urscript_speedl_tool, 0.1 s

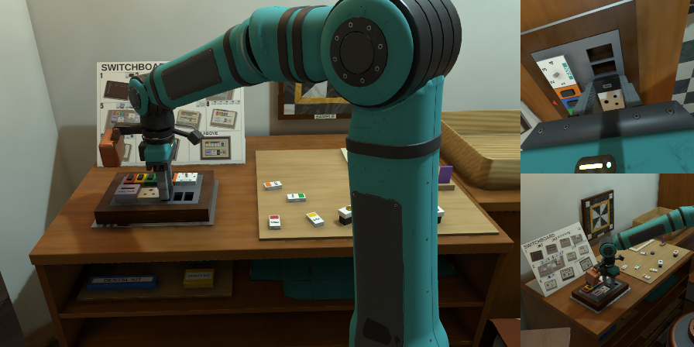R -221 477 861, 0 100 0, 3 0 -100, 44. Camera 1318, 0 46 89, 100 1 0

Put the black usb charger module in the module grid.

speedl(in_tool([0.000, 0.000, 0.021, 0.00, 0.00, 0.00]), a=5)
rq_move(177)
